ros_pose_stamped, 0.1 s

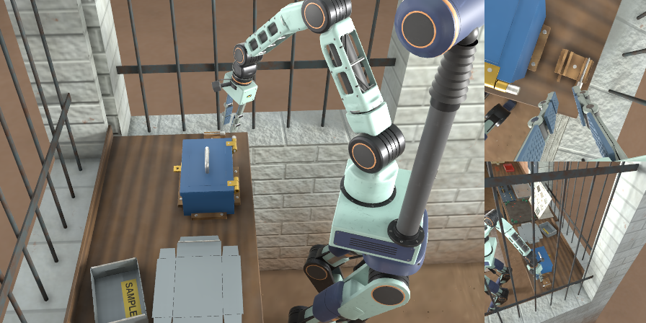R 501 -238 100, 22 -2 -98, 81 -56 19, 30. Base. Camera 44 1088 1186, 22 -71 -67, -96 -30 -1
pose: {position: {x: 0.5011, y: -0.2377, z: 0.0995}, orientation: {x: 0.877, y: 0.468, z: 0.094, w: 0.060}}
gripper: {position: 0.0296}
base: {forward: 0.0000, left: 0.0000, turn_left: 0.000}

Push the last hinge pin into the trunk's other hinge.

pose: {position: {x: 0.5050, y: -0.2442, z: 0.0955}, orientation: {x: 0.908, y: 0.401, z: 0.095, w: 0.069}}
base: {forward: 0.0001, left: 0.0000, turn_left: 0.000}
